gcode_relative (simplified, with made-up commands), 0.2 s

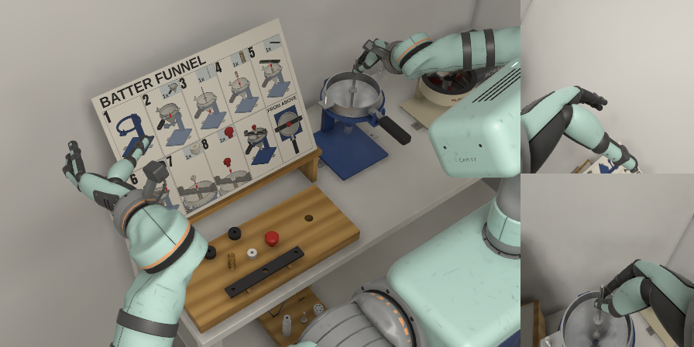R 596 -273 258, 47 39 -79, 64 -77 0, 0, tips 13 32 104, 14 46 105, 5 37 53. L 413 349 551, 82 -57 -5, -56 -82 14, 81, tips 13 10 103, 18 -89 104, 3 -89 105. Base. Camera -239 542 1230, 55 -37 -75, -57 -82 -1

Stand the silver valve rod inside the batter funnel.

G4 P0
